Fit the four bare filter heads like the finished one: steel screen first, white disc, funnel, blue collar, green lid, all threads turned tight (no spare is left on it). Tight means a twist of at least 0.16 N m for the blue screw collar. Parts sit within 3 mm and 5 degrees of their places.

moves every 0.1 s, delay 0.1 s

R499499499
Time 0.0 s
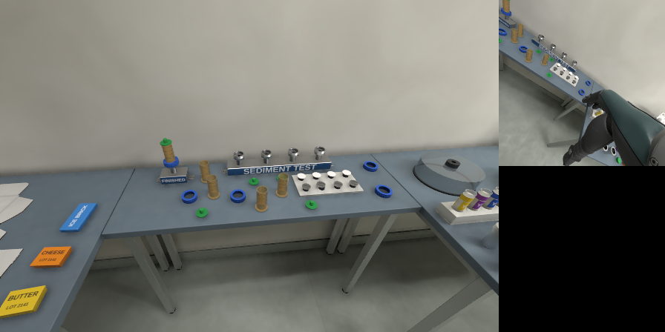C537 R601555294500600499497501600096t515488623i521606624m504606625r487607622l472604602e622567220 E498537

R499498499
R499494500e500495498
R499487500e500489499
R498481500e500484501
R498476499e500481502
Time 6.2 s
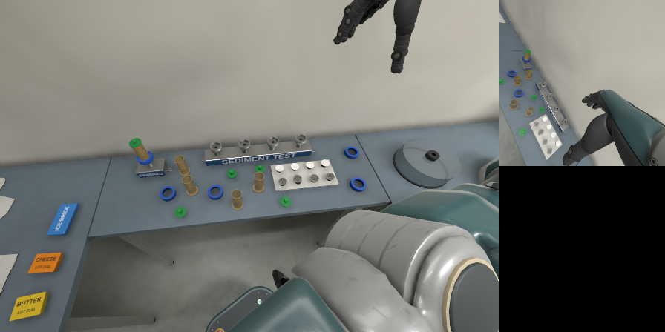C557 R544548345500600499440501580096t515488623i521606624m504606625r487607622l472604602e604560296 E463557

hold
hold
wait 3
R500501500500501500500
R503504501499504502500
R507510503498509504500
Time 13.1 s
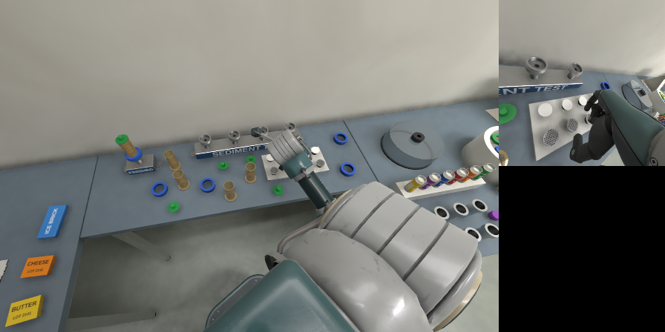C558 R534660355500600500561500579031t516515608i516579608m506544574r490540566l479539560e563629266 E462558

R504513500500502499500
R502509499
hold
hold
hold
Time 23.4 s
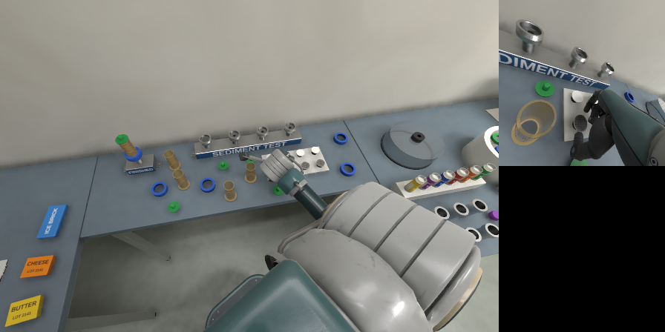C558 R522672352500600500533500594025t516519607i516574608m506543574r490541566l478539559e566628263 E462558

Ri501495500
Rt501503500i501495500
Ri500495500
Ri500495500
Rt500503500i500495500
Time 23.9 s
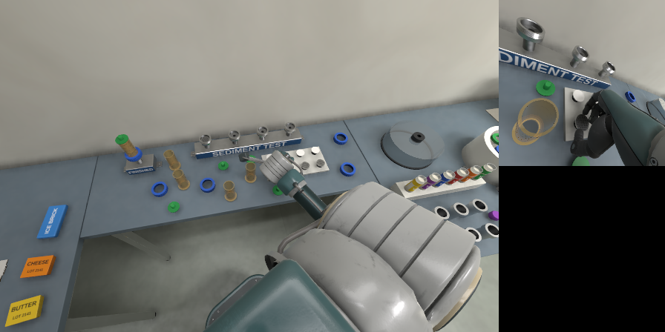C558 R522673352500600500533500594017t517523607i517567608m506543574r490541566l478539559e566628263 E462558

Rt500500499i500499500
Rt500502499i500498499m500500499r500500499l501500499
R500499499t500503499i500497498m500500497r500500497l501500497
R500494499
R499487500t500504499i501495498m500500497r500500497l501500497
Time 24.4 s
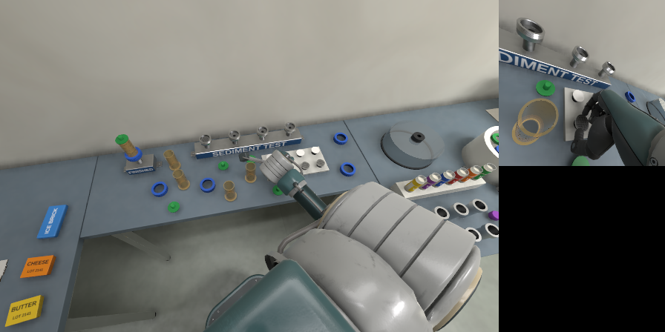C558 R522672352500600500533500594015t517525607i517566608m506543572r490541564l479539557e566628263 E462558

R495474503m500500497r500500497l500500497e502497511
R490464508500499500500t500502499i501496499m500500497e499498520
R480460516500497500500t500501499m500500497r500501498l500501499e490500531
R471463523500495500500e481502540
R463469529500495500500l500501500e473501545
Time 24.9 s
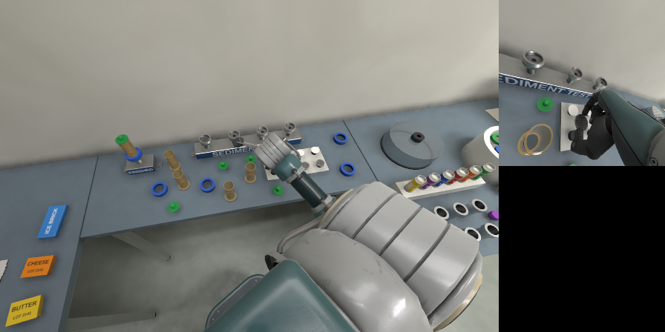C558 R515655359500600500530500596015t518525607i518567608m506543567r490541560l479540554e562628276 E462558

R460476532500494500500m500500501
R458482534500494500500
R458487533500494501500
R459492532500494501500
R463496529501495500500
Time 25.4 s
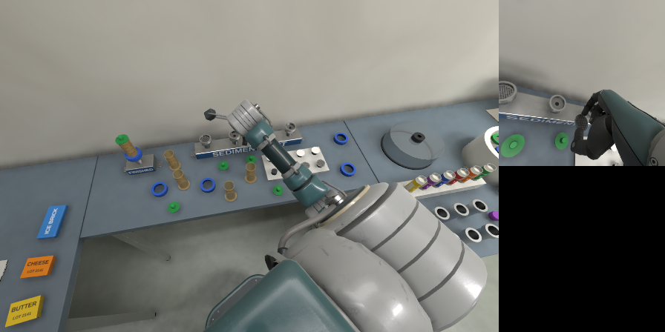C558 R494647377500600499520501598015t518525607i518567608m506543568r490542560l479540554e545626296 E462558

R472502521501497500500
R482506512t499502499i500495498m500500499
R492505505500499501500r500500499
Rt499501499i500496498
Ri501496498
